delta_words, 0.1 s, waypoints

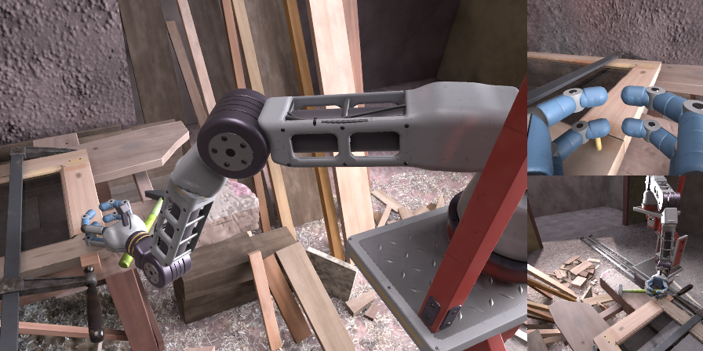R -357 744 757, -76 9 64, 64 2 77, 12, tips 18 -14 131, 18 14 131, -18 14 130, -18 -13 130. Base. Camera 819, 3 63 78, 100 -5 0

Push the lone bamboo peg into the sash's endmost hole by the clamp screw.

R right 3 up 22 near 2 tipaway 1 tipright 1 open 4t500497500i500504500m500504500r500495501 B500500500
